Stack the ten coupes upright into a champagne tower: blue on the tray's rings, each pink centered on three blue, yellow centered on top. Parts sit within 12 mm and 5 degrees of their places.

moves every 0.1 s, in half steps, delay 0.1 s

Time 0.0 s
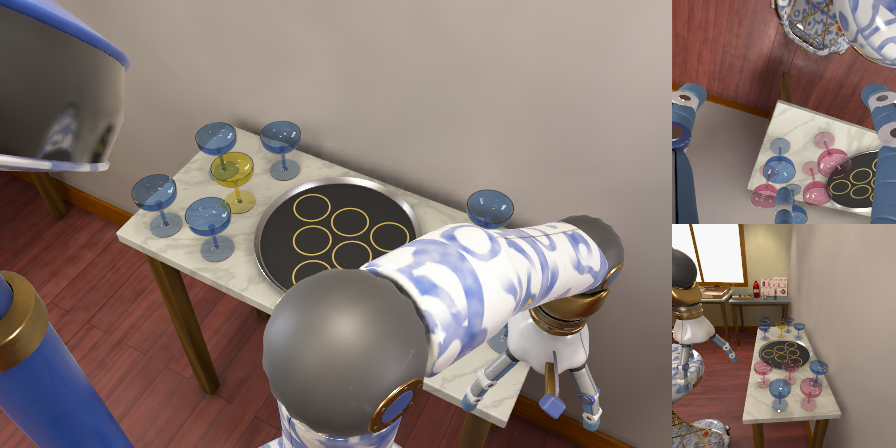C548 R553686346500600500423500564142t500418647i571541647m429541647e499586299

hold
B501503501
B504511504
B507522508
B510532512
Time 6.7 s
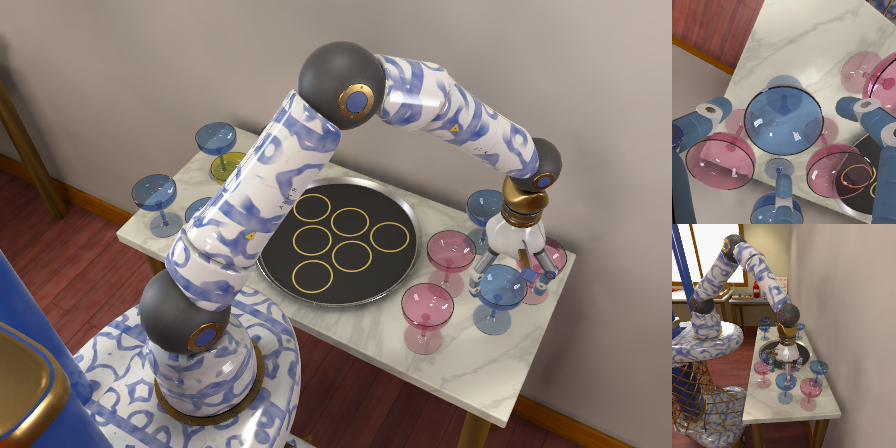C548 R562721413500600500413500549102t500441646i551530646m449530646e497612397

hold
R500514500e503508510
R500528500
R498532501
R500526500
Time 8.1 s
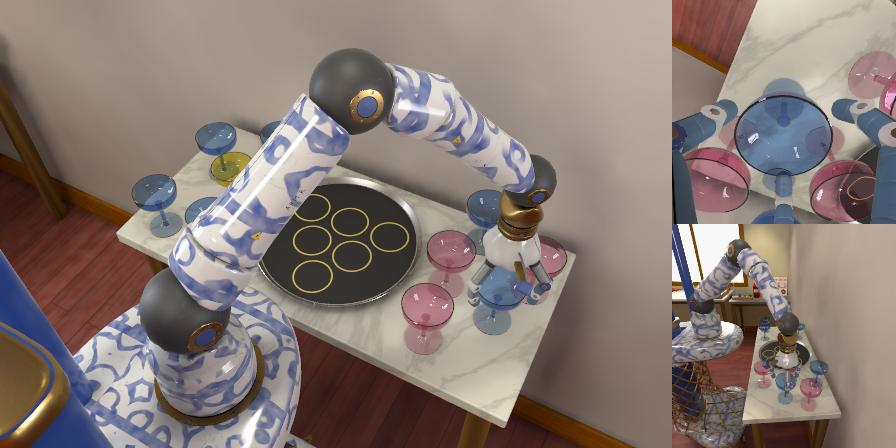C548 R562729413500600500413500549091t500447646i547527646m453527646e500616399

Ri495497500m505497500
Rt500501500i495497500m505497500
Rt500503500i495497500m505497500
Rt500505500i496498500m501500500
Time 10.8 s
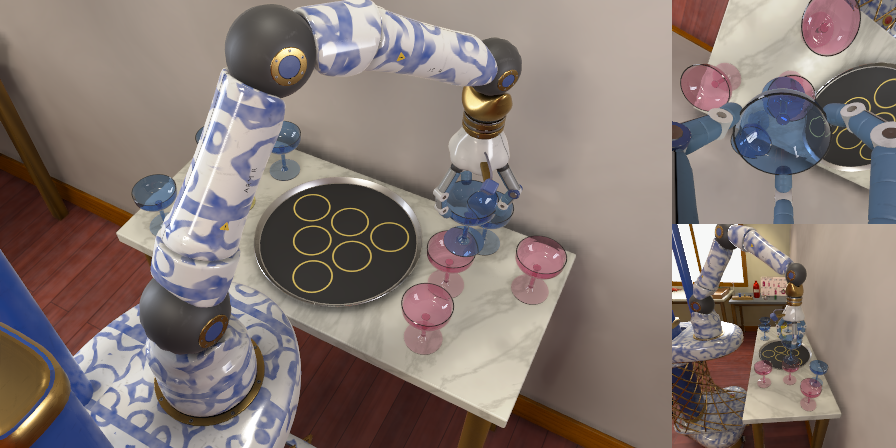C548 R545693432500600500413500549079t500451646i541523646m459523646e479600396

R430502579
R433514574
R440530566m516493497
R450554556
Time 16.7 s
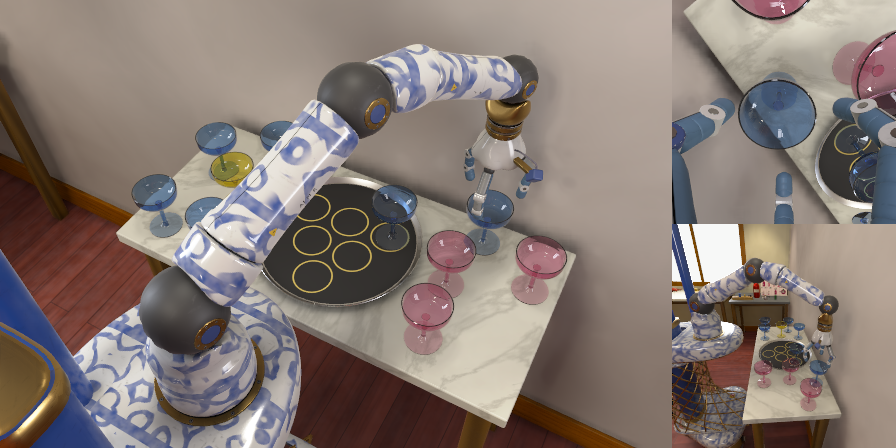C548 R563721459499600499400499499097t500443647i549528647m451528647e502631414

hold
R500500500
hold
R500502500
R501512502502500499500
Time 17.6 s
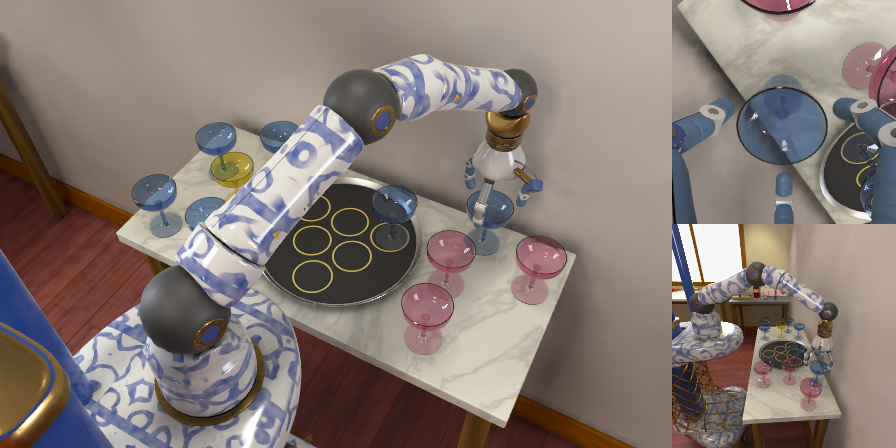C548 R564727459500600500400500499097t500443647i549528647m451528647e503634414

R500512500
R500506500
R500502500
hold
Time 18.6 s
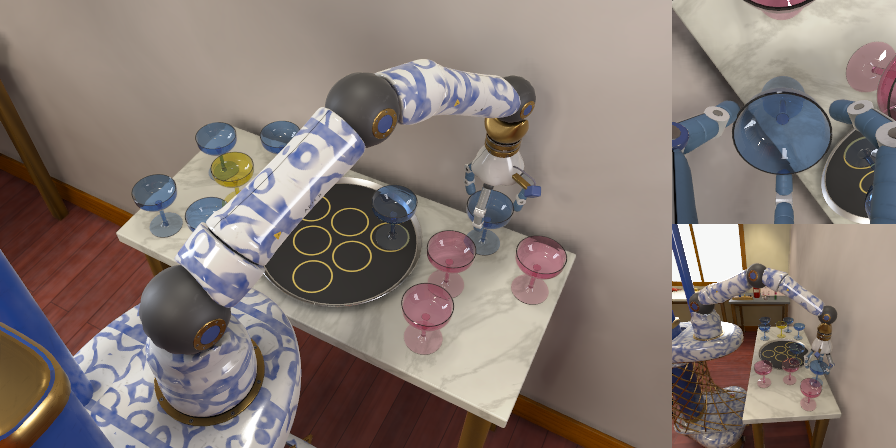C548 R564729459500600500400500499088t500449647i546526647m455526647e504635415

Rt500504500i496498500m504497500
Rt500499500i496498500m504498500
Ri499500500m501500500
Rt500505499i495497499m505497499
Rt500511499i489494498m511494498
Rt500514498i485491497m516491497
Rt500512499
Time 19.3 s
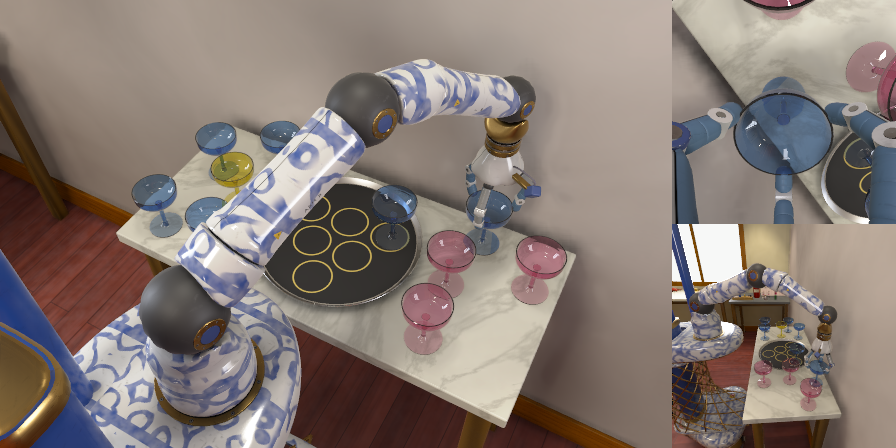C548 R564729459500600500400500499080t500452646i541524646m459524646e504635415

hold
Ri485492498
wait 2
R497478500
R493456500
R481434505502498499500
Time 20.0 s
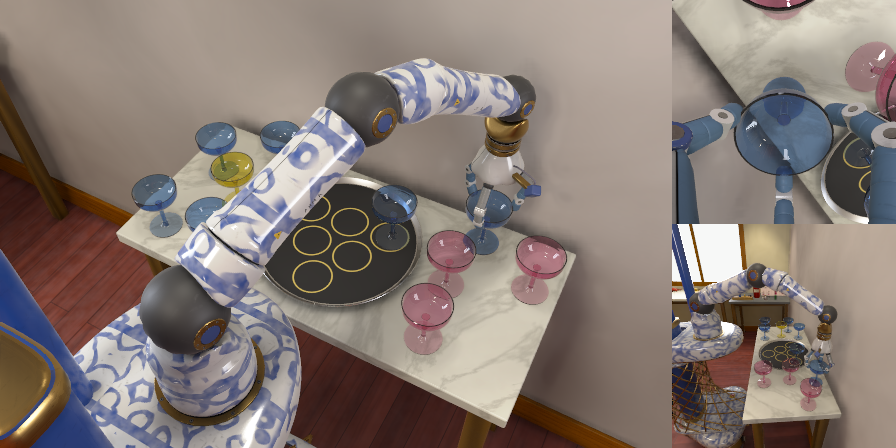C548 R564726459500600500400500499079t500452646i541524646m459524646e502632414

R468420507
R455414510500498500500
R446414511498498501500e451444495
R441416512498498501500
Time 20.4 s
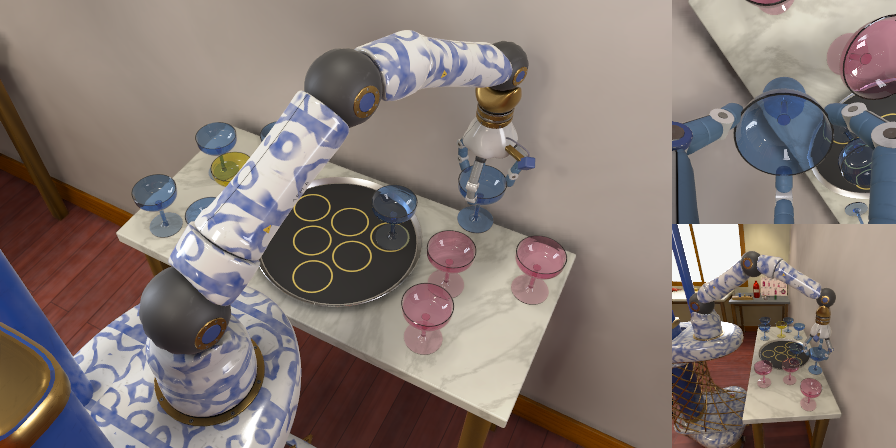C548 R556709461501600501400501497079t500452646i541524646m459524646e493619412

R440420514
R434436513498498501500
R425454517498496501500
R415474520500494500500
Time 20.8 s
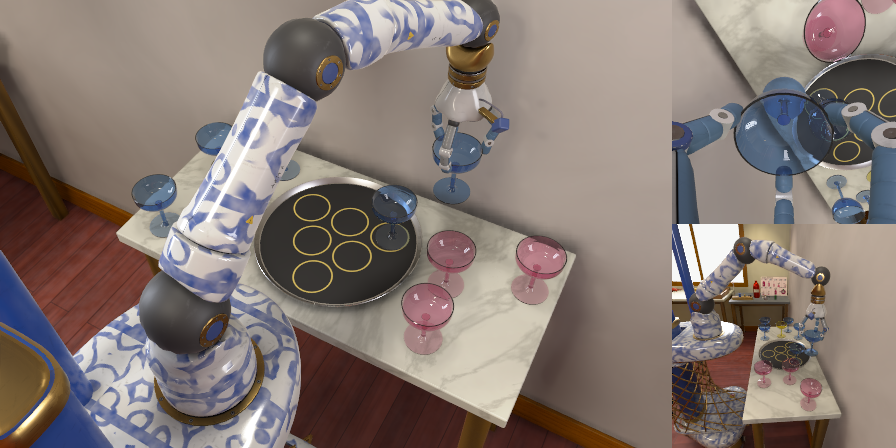C548 R541693464501600500400501495079t500452646i541524646m459524646e483609409

R405490520501494502500
R400498521500494503500
R401500523498492501500
R403500522500492500500
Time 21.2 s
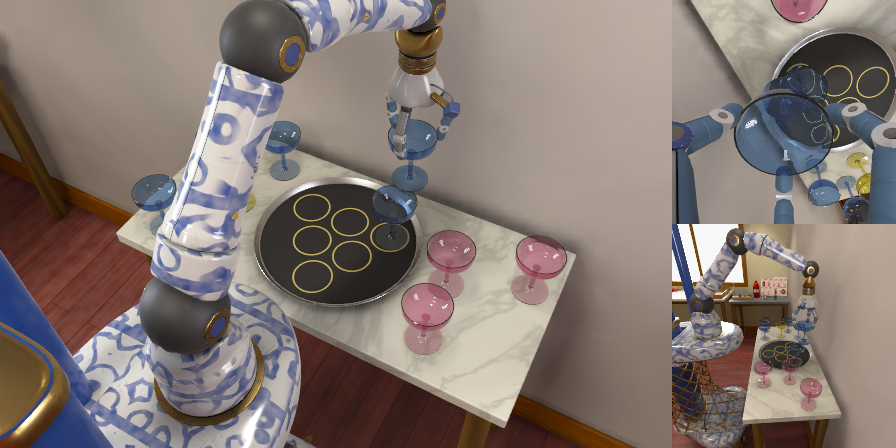C548 R520691469501600500400501491079t500452646i541524646m459524646e472602406

R408502518500492500500
R427516516500492500500
R447536513500492503500
R466562508500494503500e491512522
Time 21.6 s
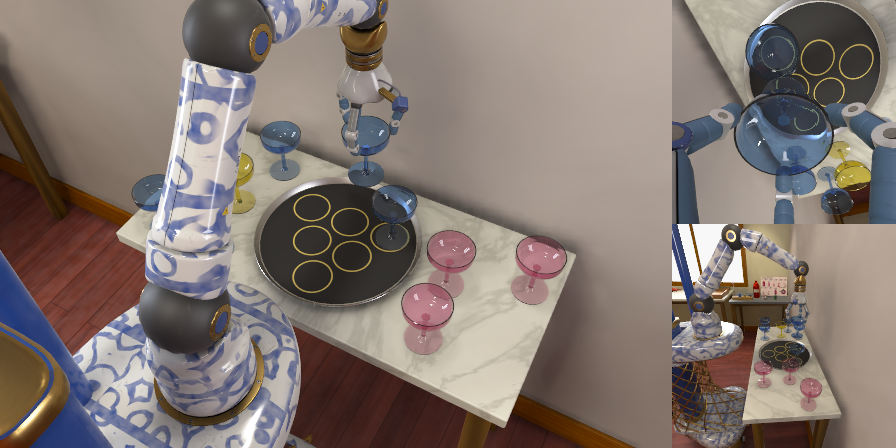C548 R502694472501600501401501484079t500452646i541524646m459524646e466600406

R480584503500494500500
R487590503500492500500
R493584500500492500500
R496564501i485493498m515493498
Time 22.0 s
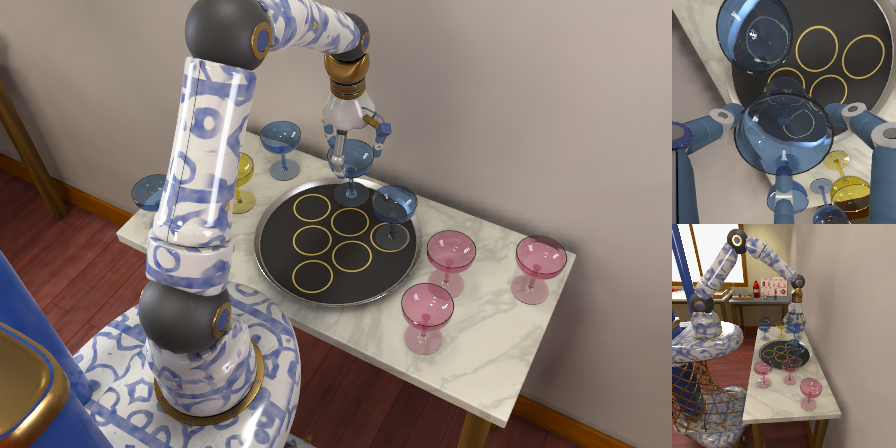C548 R498712473500600500402500479079t500452646i541524646m459524646e467606413

R497544500500498500500
R500522500
hold
hold
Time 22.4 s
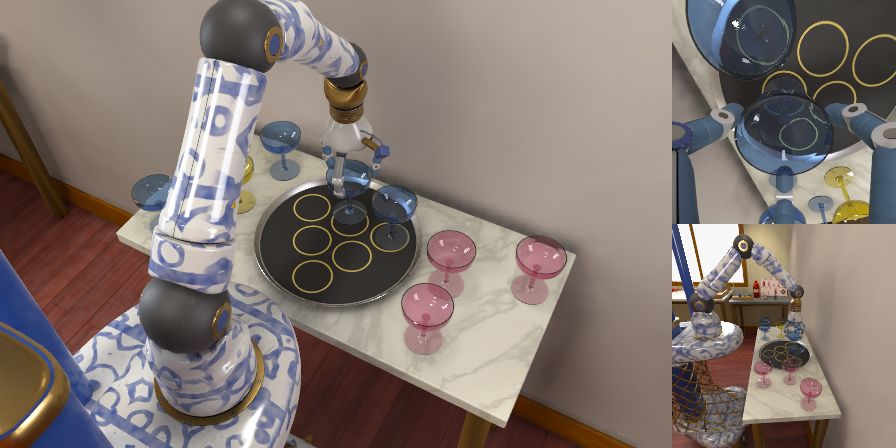C548 R497721473500600500403500478079t500453647i541525647m459524646e468608416

hold
hold
R502510499503500500500
R503522500
R503526500
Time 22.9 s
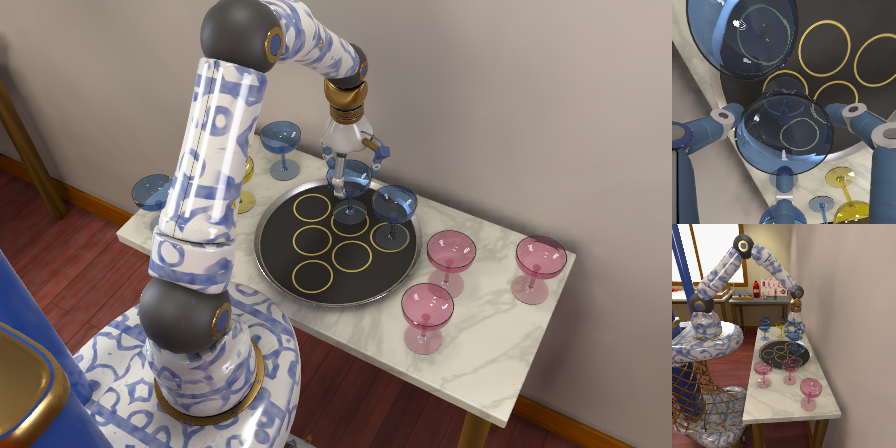C548 R498722473500600501403501478079t500453647i541525647m459524647e469609416

R500524500
R499518498
R500512500
R500506500
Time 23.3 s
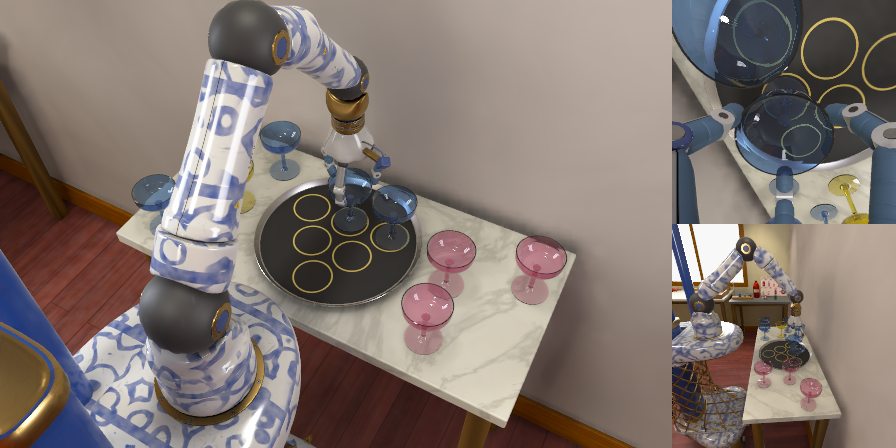C548 R498727473500600501403500478079t500453647i541525647m459524647e470611418

R500502500
R499502498
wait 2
Rt500508499i488494498m512494498
Rt500503500i496498500m504498500
R500500500t500499500i501500500m499500500
Rt500499500i501501500m499501500
Rt500498500i502501500m499501500
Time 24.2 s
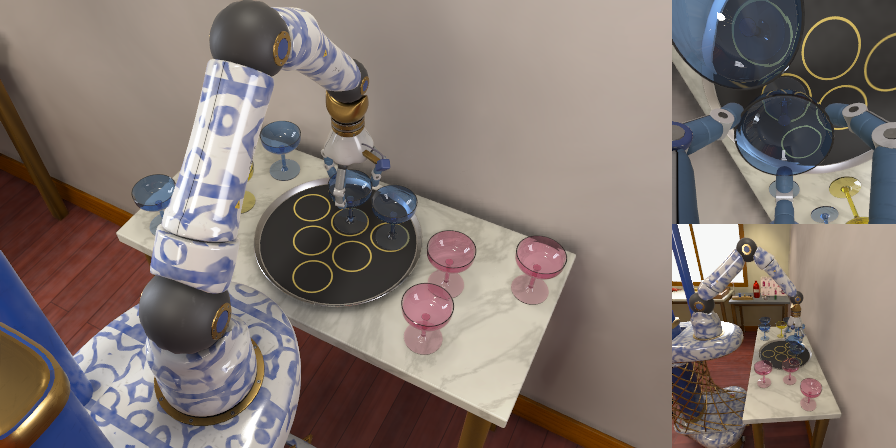C548 R498728474500600501403500478082t500451647i542525647m457525647e470611419

Rt500498500i502501500m498501500
Rt500494500i505503500m495503500
Rt500493500i506503500m494503500
hold
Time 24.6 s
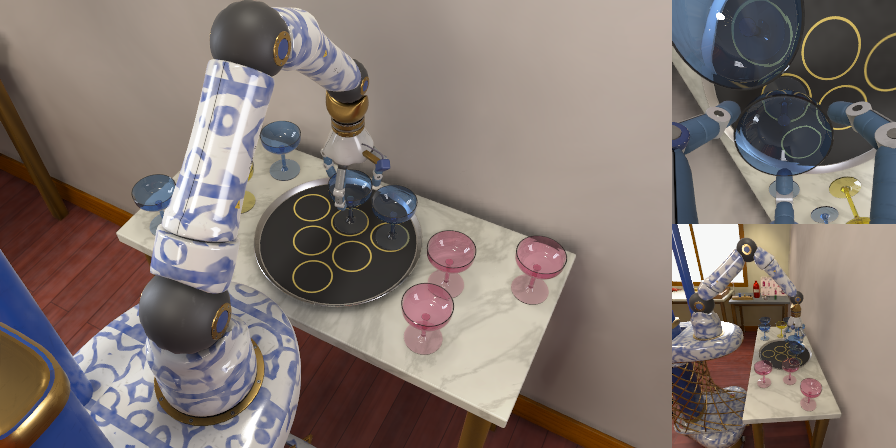C548 R498728474500600501403500478092t500445647i546528647m453527647e470611419

hold
hold
hold
R500478500
R498456501
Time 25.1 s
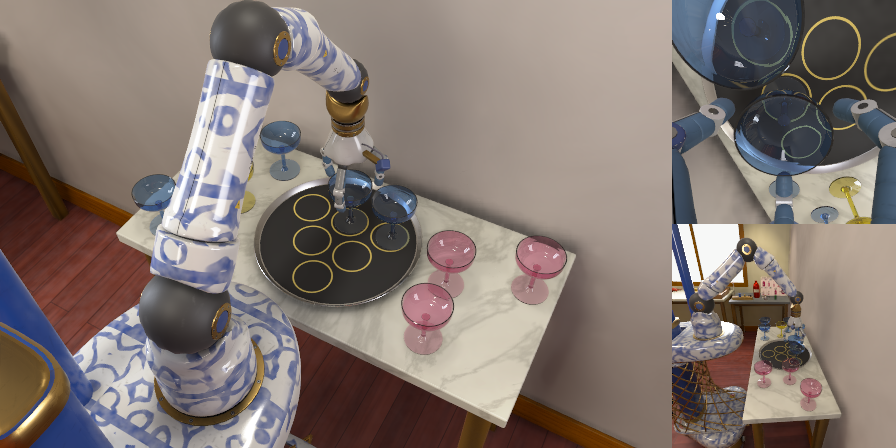C548 R498726474500600501403500478097t500443647i549529647m451528647e470610418

R494444505
R487442515
R471458535498506501500e475498507
R455480553498512501500
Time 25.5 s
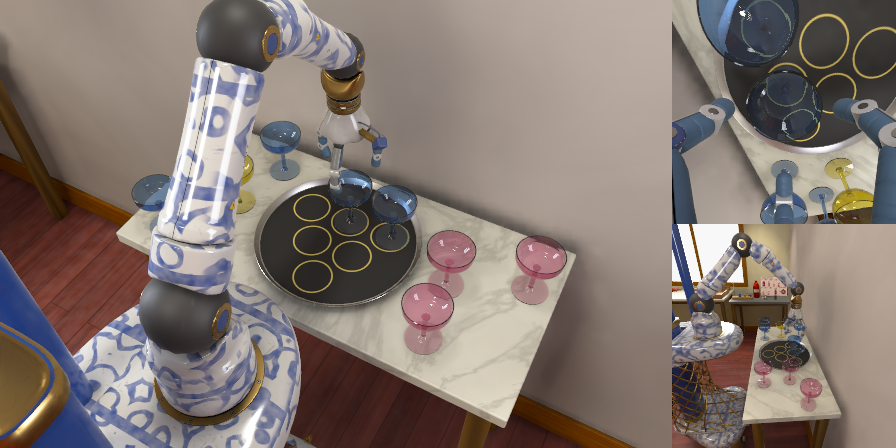C548 R494715477500600501402500479097t500443647i549529647m451528647e466607415

R441494568500518500500
R436498574500522500500
R433500577500522500500
R431502578500522500500
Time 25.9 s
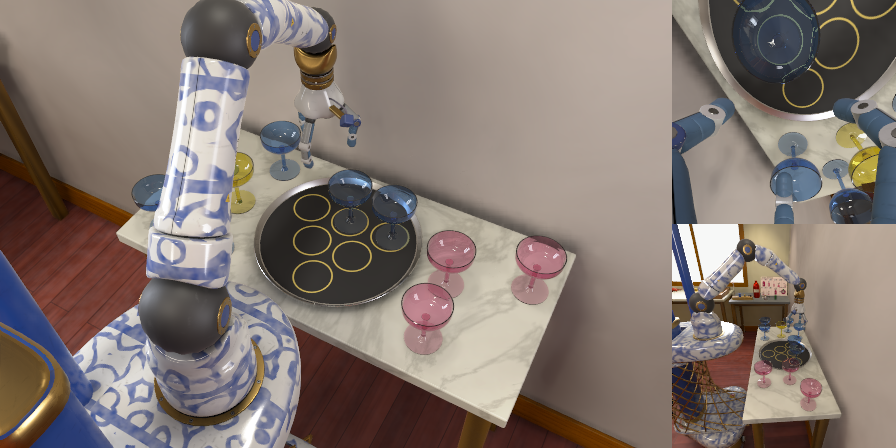C548 R480714493500600500400500495097t500443647i549529647m451528647e459614424

R431502578500522500500
R433506574501522502500
R442514565501516502500
R453520554503510500500
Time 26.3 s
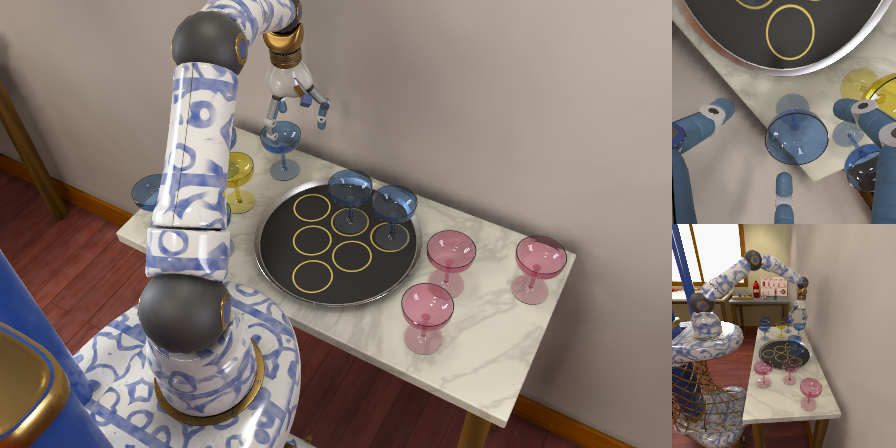C548 R466716509500600499401500510097t500443647i549529647m451528647e453625434

R470528536503506500500
R486530518500504500500
R496520505
hold
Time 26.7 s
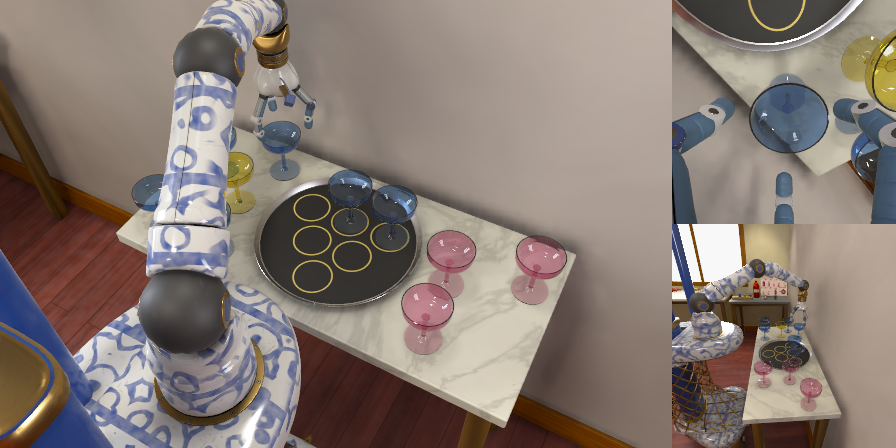C548 R461721514500600499401500514097t500443647i549529647m451528647e451632438

hold
hold
R497504500503510500500
R493508498503516500500
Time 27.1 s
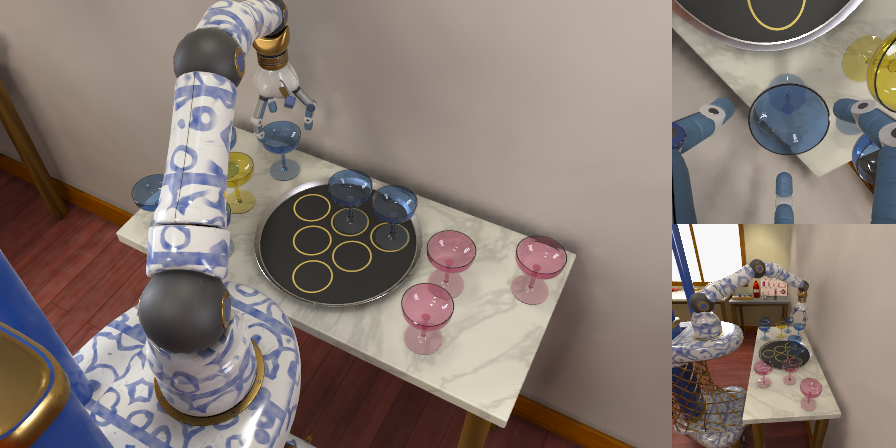C548 R461722514500600500401500517097t500443647i549529647m451528647e451632438

R493514498502512499500
R497518500500506500500
R499522498
R500524500e492512506
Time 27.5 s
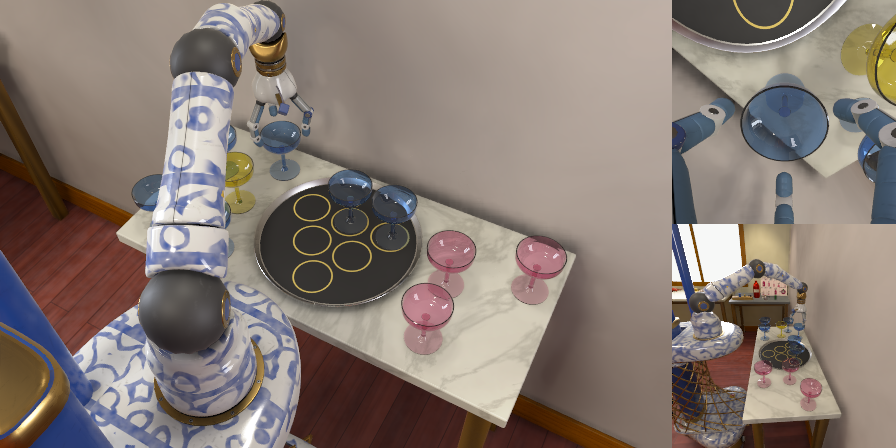C548 R460726514500600500403500522097t500443647i549529647m451528647e450633439

R500520500
R500512500
hold
hold
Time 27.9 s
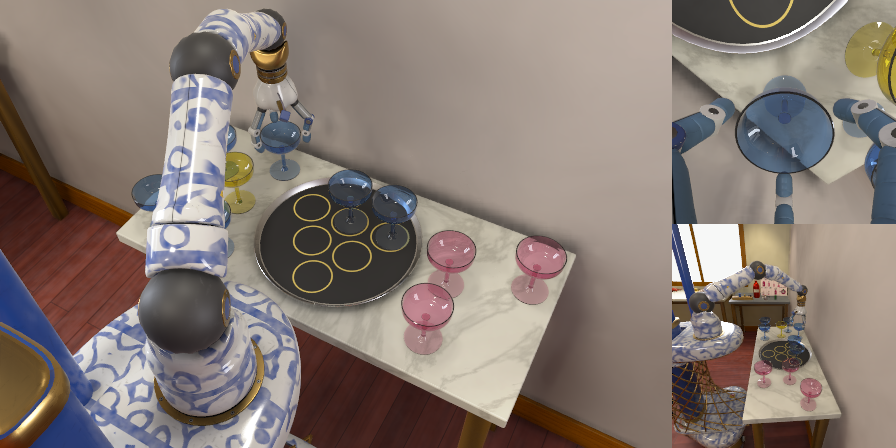C548 R460729514500600500403500522097t500443647i549529647m451528647e449634439

hold
Rt500506500i496497500m504497500
hold
Ri496497500m504497500
Rt500503500i496497500m504498500
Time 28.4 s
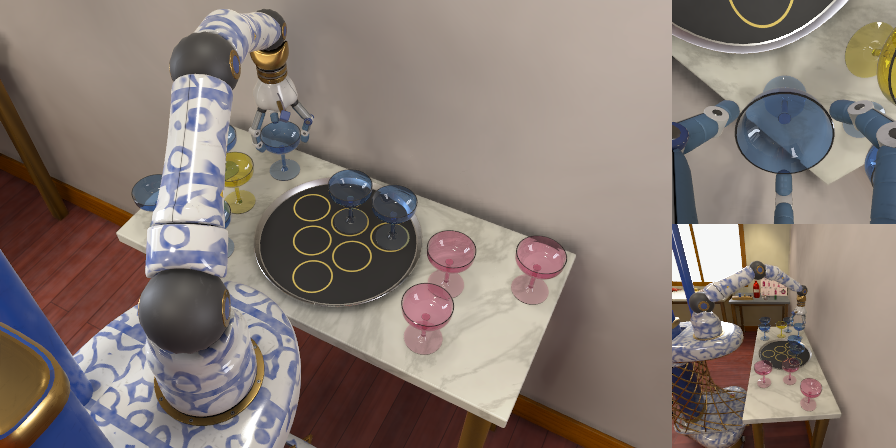C548 R460729514500600500403500522087t500449647i545526647m455525647e449634439

Rt500504500i496497500m505498500
Rt500504500i499500500m504498500
Rt500501500i499500500m501500500
Rt500504499i493496499m506496499
Rt500509499i487492499m512493499
Rt500512499i484490498m515491498
Rt500511499m515492498
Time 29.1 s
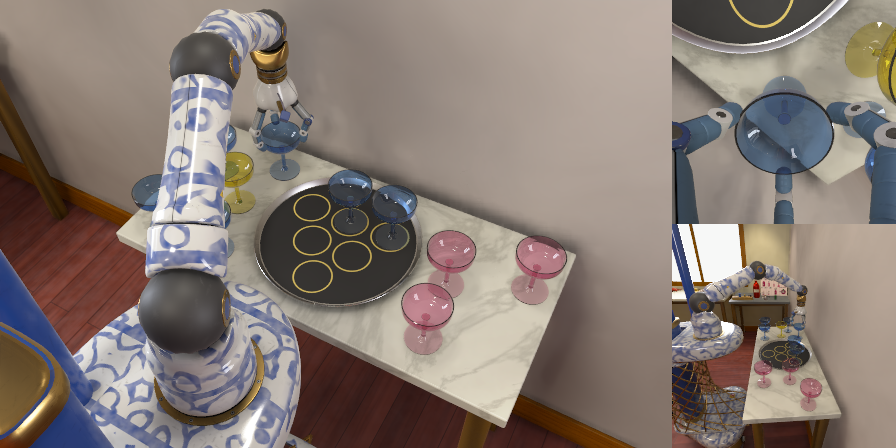C548 R460729514500600500403500522082t500451647i543525646m458524647e449634439

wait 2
R502494499502502499500
R500486497502504499500
R502478496500506500500
R504474495500508500500
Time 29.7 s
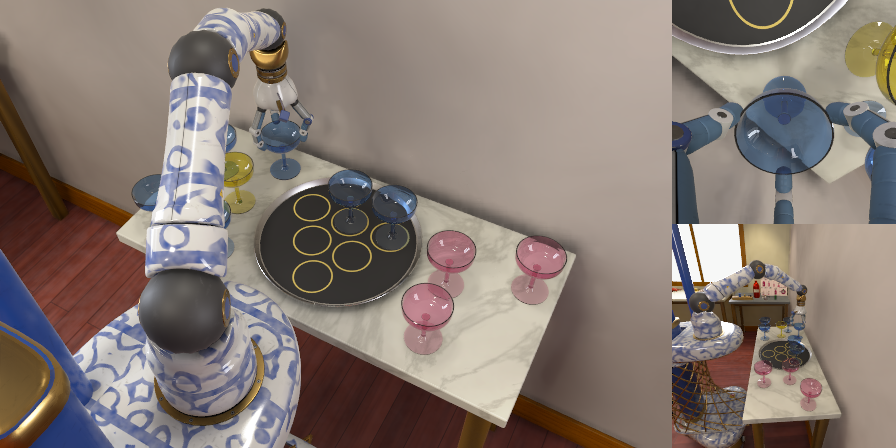C548 R460727513500600501403500524082t500451647i543525646m458524647e449632438

R507476490500510500500
R508476484500510500500
R513480480500510500500
R515486473498512501500
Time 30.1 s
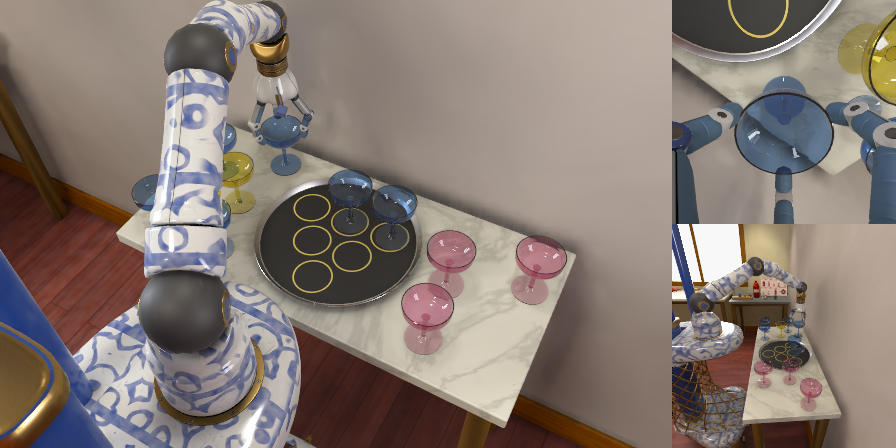C548 R462722511500600501405500531082t500451647i543525646m458524647e449627436

R520488467498520501500
R522490463500530500500
R521494461499534498500
R522496460499534498500
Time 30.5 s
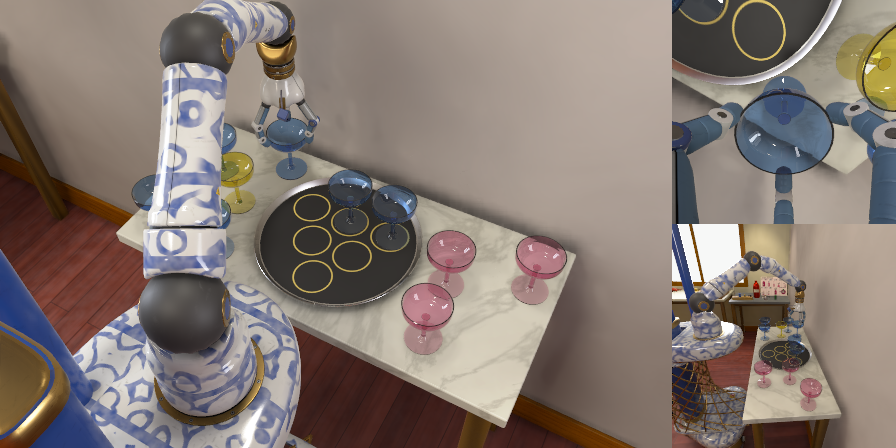C548 R466720504500600501412500548082t500451647i543525646m458524647e449621431

R522498460500534500500
R524498462500534500500
R524498462498532501500
R522498463498532501500
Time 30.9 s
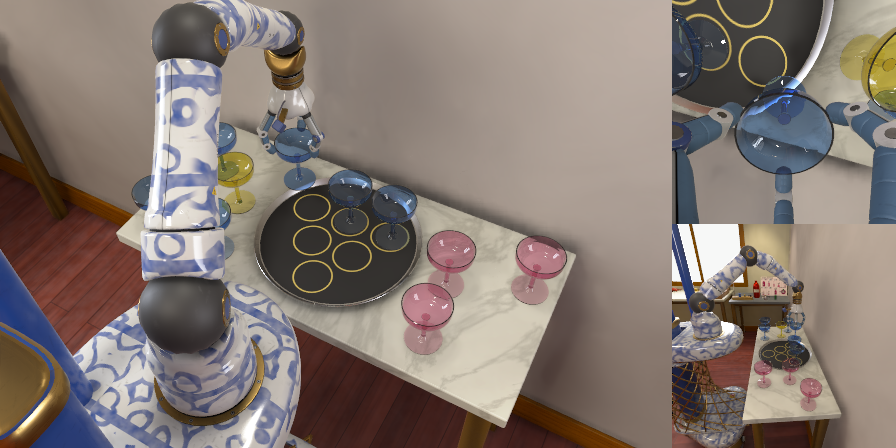C548 R471720496500600501426500567082t500451647i543525646m458524647e449617428

R520500467499534498500
R517500469499534498500
R513502475500534500500
R511502479500532500500
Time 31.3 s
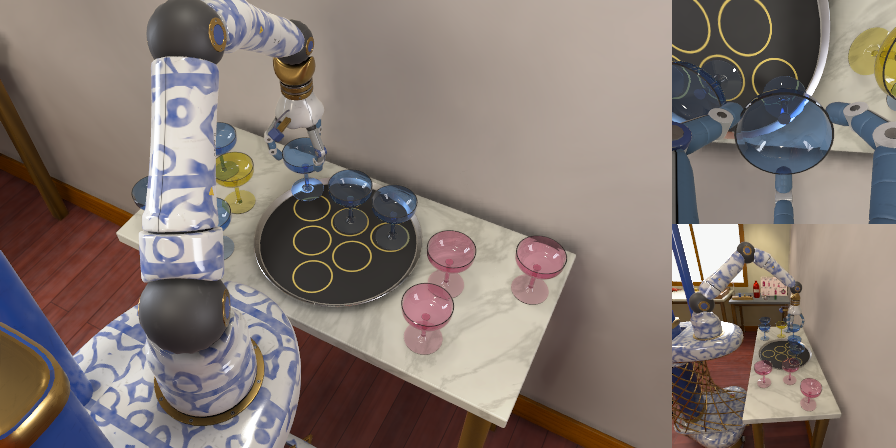C548 R475720488501600500448500585082t500451647i543525646m458524647e449613424

R509500485499524498500
R505500491499514498500
R504500495500506500500
hold
